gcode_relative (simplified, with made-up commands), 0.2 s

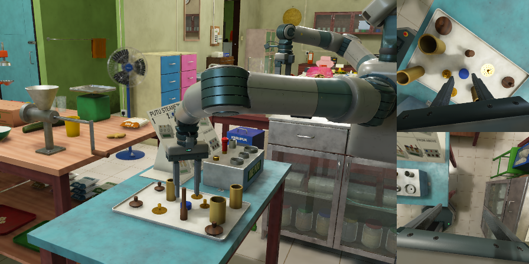R 505 -352 320, 0 0 -100, 0 -100 0, 128. L 556 377 60, -1 0 -100, 67 75 -1, 54. Base. Camera -25 1260 550, 50 -82 -26, -85 -53 2

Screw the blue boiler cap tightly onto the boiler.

T2 G91 G1 X-0.3 Y0.9 Z-4.1 A0.0 B0.1 C0.6 S54.1
